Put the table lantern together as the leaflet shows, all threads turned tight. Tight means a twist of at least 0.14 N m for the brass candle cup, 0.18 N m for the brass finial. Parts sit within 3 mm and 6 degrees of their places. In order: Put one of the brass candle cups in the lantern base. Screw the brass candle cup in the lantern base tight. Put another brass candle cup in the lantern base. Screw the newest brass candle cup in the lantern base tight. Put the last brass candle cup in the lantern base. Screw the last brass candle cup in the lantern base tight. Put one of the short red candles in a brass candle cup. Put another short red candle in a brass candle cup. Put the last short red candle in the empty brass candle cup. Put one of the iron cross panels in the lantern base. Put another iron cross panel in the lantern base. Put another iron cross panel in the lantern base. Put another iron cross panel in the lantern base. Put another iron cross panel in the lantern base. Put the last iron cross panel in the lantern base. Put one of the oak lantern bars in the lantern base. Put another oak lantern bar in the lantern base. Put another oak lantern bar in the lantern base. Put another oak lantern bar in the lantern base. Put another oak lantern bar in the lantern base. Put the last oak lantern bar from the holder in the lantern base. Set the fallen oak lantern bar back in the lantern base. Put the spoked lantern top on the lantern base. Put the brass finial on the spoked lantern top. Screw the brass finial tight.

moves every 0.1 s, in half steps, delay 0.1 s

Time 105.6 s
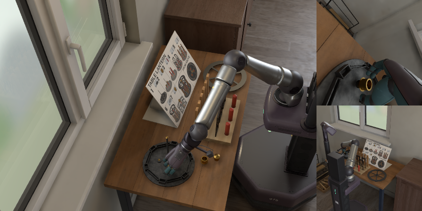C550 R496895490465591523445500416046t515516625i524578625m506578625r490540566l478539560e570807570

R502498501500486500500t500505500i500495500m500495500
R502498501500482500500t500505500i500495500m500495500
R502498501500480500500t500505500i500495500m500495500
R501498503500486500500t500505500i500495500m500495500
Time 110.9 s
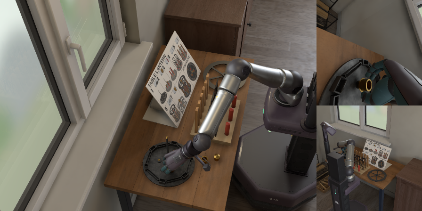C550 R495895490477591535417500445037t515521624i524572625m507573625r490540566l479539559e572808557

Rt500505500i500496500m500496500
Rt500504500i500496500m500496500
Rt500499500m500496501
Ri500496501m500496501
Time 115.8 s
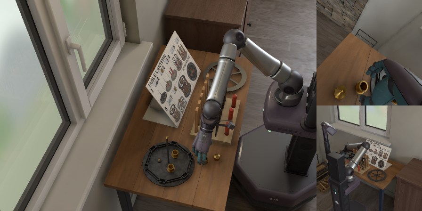C550 R535892502500600500460500408053t515513624i524581626m507580625r490540566l478540559e574807604

hold
hold
hold
R502500501
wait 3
R502504501t500505500i500495500m500495500
R503510499
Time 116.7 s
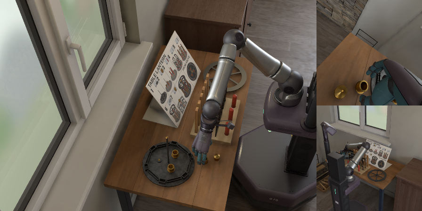C550 R534892502500600500460500408053t515513624i524581626m507580625r490540566l478540559e573807604

R503520499t500505500i500495500m500495500
R504526501t500504500i500495500m500495500
R504524501t500504500i500494500m500495500
R501518503t500504500i500494500m500495500
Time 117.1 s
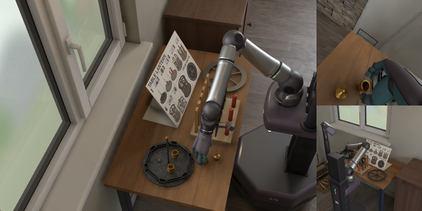C550 R535896502500600501460501408041t515519624i524574626m507574625r490540566l478540559e573808603

R502510501t500504500i500494500m500495500
Rt500504500i500494500m500495500
Rt500504500i500494500m500495500
Rt500504500i500494500m500495500
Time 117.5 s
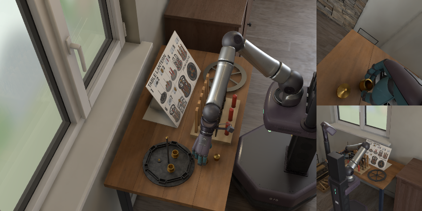C550 R535898502500600500460500408029t515523624i524567626m507567625r490540566l478540559e572809603

Rt500499500i500499500m500495500
Rt500504499i499497499m500499499
Rt501510497i499495498m499498498r500501498l501500499
R502496501t501516496i499493498m499496498r500500497l501500497
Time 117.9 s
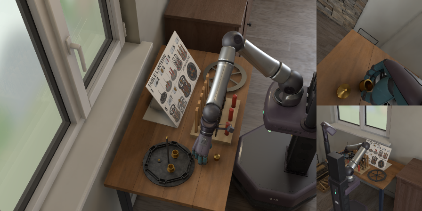C550 R535898502500600500460500408026t515523625i524563626m507564626r490540566l478540559e572809603

R502486501m499494498r500500497
R502470501i499492498r500500497l501500498
R501440503m500493497r500500497l501500498
R501420503r500500497l500500498e517484522
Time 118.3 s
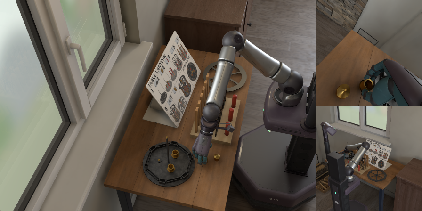C550 R535897502500600500460500408023t515526624i524563626m506565625r490540562l479540556e572808603

R501424503t502514497r500500497l500500498
R502446501
R502472501m500494498r500501497l500501498
hold
